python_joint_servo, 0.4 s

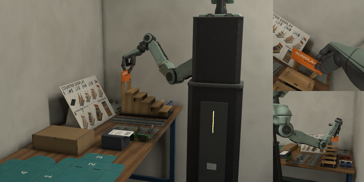R joints -52 56 79 31 -101 -19, 411 638 283, -15 9 -99, 1 100 9, 0, tips 20 47 148, 31 65 150, 9 64 150, -13 51 67. Torso joints 562. Base. Camera -1828 -140 656, 93 30 -21, 30 -95 -1
arm.servo_j([-0.912, 0.978, 1.379, 0.535, -1.768, -0.338])
arm.gripper.move(0.000)
arm.move_thumb(0.020, 0.047, 0.148)
arm.move_index(0.031, 0.065, 0.150)
arm.move_middle(0.009, 0.064, 0.150)
arm.move_ring(-0.013, 0.051, 0.067)
torso.move(0.562)
base.move(0.000, 0.000, 0.000)

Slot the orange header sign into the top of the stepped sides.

arm.servo_j([-0.911, 0.969, 1.380, 0.535, -1.762, -0.342])
arm.move_thumb(0.023, 0.070, 0.139)
arm.move_index(0.028, 0.054, 0.146)
arm.move_middle(0.007, 0.053, 0.143)
arm.move_ring(-0.013, 0.051, 0.068)
